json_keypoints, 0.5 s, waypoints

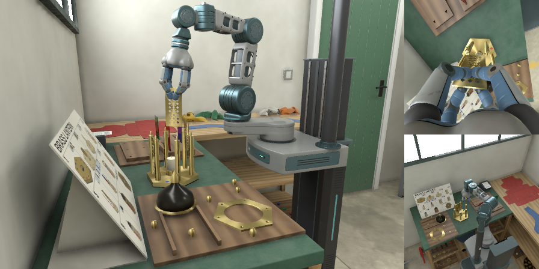R 490 13 290, 17 1 -99, -34 94 -5, 2, tips 0 -11 155, 11 0 157, 0 11 156, -11 0 156. Base. Camera 693 1013 394, -28 -93 -24, -96 30 -1
{"arm": {"points": [470.2, 12.4, 408.4, 493.9, 2.9, 290.6, 486.2, 23.9, 289.5], "thumb": [0.0, -10.6, 155.1], "index": [10.7, 0.0, 156.7], "middle": [0.0, 10.8, 156.5], "ring": [-11.1, 0.0, 156.2]}, "base": [0.0, 0.0, 0.000]}

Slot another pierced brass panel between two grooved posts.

{"arm": {"points": [472.0, 10.7, 305.0, 494.0, 3.2, 186.9, 487.1, 21.9, 186.1], "thumb": [1.0, 9.4, 142.1], "index": [-26.3, 1.0, 127.7], "middle": [2.0, -25.2, 127.4], "ring": [23.9, 1.0, 127.1]}}
